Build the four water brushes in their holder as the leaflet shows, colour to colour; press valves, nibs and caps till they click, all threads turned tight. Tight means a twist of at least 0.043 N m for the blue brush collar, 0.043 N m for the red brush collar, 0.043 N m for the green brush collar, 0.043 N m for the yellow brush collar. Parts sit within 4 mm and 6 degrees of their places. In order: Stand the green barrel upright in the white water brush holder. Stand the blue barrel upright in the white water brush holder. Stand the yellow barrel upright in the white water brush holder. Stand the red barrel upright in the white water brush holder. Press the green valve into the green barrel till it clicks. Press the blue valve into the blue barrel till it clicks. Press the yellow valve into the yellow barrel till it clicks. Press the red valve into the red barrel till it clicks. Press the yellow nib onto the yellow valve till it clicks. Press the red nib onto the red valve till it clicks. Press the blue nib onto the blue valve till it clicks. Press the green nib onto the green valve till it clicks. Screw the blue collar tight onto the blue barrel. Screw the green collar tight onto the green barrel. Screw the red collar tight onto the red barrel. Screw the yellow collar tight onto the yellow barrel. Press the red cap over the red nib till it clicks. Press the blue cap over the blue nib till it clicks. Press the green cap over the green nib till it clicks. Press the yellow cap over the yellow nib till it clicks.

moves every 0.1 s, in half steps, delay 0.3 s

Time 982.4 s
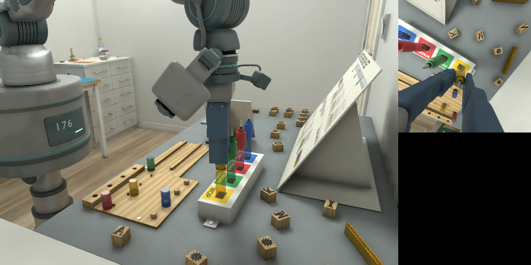C520 R509559364500600498475498403020e440457421

hold
R497498504500498500510
R497498504500496500506
R498498501500480500500
R500498496498460501500
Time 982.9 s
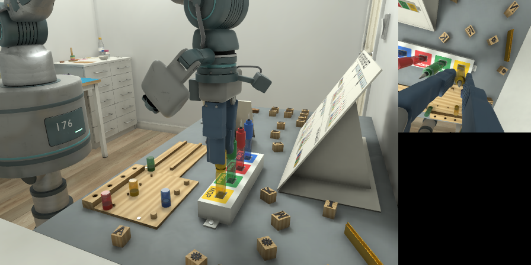C520 R508559365499600498455498411020e439456421

R505496496498428501500
R510496498500402500500
R513496501500388498500
R512498504500384498500
R511496508498384500500
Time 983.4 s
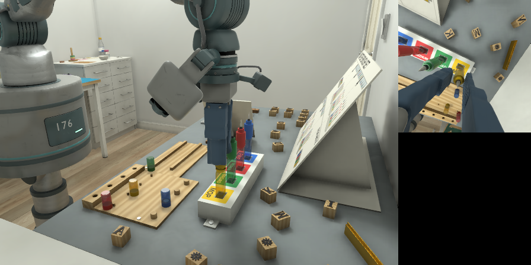C520 R509559364499600498491498400026e440458420

R511496511498384499500
R508496513498384499500
R505498514500384500500
R504498514500384500500
R502496516500386500500
